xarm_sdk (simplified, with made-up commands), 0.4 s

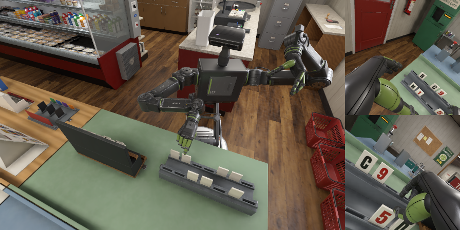R 533 -238 121, 46 -19 -87, 80 -34 50, 11, tips 15 28 124, 15 66 125, 6 43 74, -10 40 66, -21 40 59. L 377 146 400, 41 -73 -54, -83 -55 10, 96, tips 15 12 123, 21 -106 124, 4 -106 125, -13 -107 122, -28 -104 102. Base. Camera 959 -305 787, -70 0 -71, -1 100 0
right.set_servo_cartesian([533.3, -238.1, 121.4, 150.2, 0.0, 66.9])
right.set_gripper_position(100)
right.move_thumb(15.2, 28.0, 124.1)
right.move_index(15.3, 65.6, 125.4)
right.move_middle(6.5, 43.0, 74.2)
right.move_ring(-9.6, 40.1, 65.7)
right.move_little(-21.3, 39.5, 59.5)
left.set_servo_cartesian([377.2, 145.6, 400.0, 169.5, -56.3, -47.9])
left.set_gripper_position(850)
left.move_thumb(15.0, 12.0, 123.1)
left.move_index(21.1, -105.6, 124.2)
left.move_middle(4.0, -106.2, 125.3)
left.move_ring(-12.6, -106.9, 121.5)
left.move_little(-28.1, -104.4, 102.2)
base.move(0.0, 0.0, 0.0)

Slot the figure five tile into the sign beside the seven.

right.set_servo_cartesian([533.5, -235.9, 116.9, 150.2, 0.0, 67.0])
right.set_gripper_position(103)
right.move_thumb(15.3, 28.1, 124.1)
right.move_index(15.2, 65.3, 125.4)
right.move_middle(6.4, 43.1, 74.4)
right.move_ring(-9.6, 40.2, 65.2)
right.move_little(-21.1, 39.5, 59.5)
left.set_servo_cartesian([376.5, 145.1, 398.5, 169.6, -56.3, -48.0])
base.move(0.0, 0.1, 0.0)
